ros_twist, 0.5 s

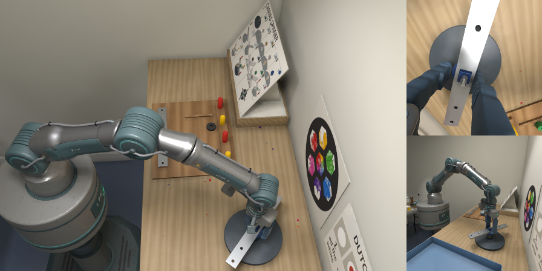R 708 -146 79, -5 4 -100, -81 59 6, 46. Base. Camera 547 -657 1260, 0 60 -80, 100 0 0

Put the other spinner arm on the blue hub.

twist: {linear: {x: -0.006, y: 0.007, z: 0.036}, angular: {x: 0.00, y: 0.00, z: 0.00}}
gripper: {position: 0.047}
cmd_vel: {linear: {x: 0.000, y: 0.000}, angular: {z: 0.000}}
